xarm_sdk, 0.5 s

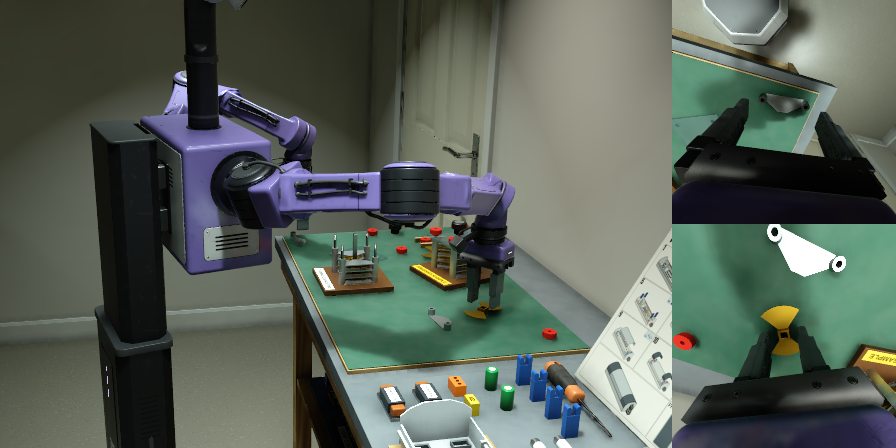R 515 -322 44, 0 0 -100, -41 91 0, 38. L 352 235 70, 0 0 -100, 15 99 0, 94. Base. Camera -423 -1548 673, 42 85 -30, 90 -44 2
right.set_servo_cartesian([515.4, -321.6, 43.9, -179.9, -0.2, -155.9])
right.set_gripper_position(346)
left.set_servo_cartesian([352.5, 235.3, 70.4, -179.9, -0.3, 171.6])
left.set_gripper_position(850)
base.move(0.0, 0.0, 0.0)

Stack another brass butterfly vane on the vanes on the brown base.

right.set_servo_cartesian([515.5, -321.4, 31.0, -179.9, -0.1, -155.9])
right.set_gripper_position(65)
left.set_servo_cartesian([352.5, 235.3, 70.4, -179.9, -0.2, 171.5])
